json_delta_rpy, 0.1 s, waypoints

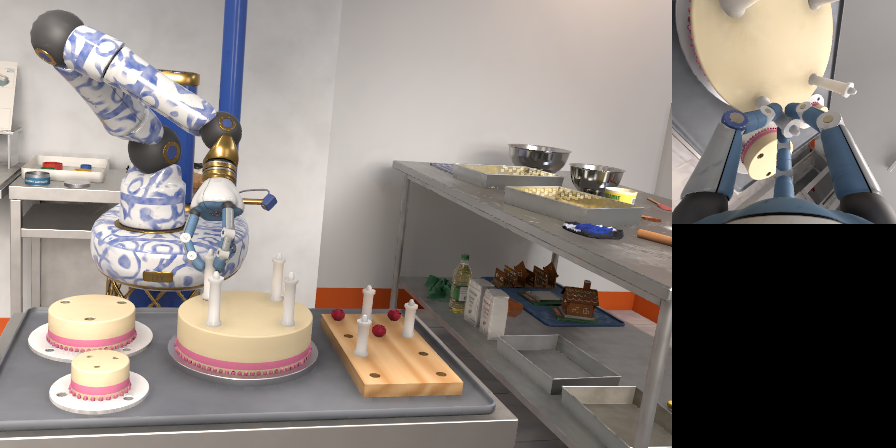R 458 159 143, 57 3 -82, 71 -52 48, 13, tips 0 -11 147, 9 5 147, -19 11 147. Base. Camera 1620 207 480, -97 12 -21, 11 99 9

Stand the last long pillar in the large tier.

{"arm": {"position": {"x": -0.9, "y": 0.3, "z": -5.2}, "grip": 0.00, "thumb": {"thumb_x": 0.0, "thumb_y": 3.2, "thumb_z": -1.7}, "index": {"index_x": -4.3, "index_y": 1.4, "index_z": -1.2}, "middle": {"middle_x": 12.5, "middle_y": -8.0, "middle_z": -6.3}}, "base": {"forward": -0.2, "left": 0.5, "turn_left": 0.0}}
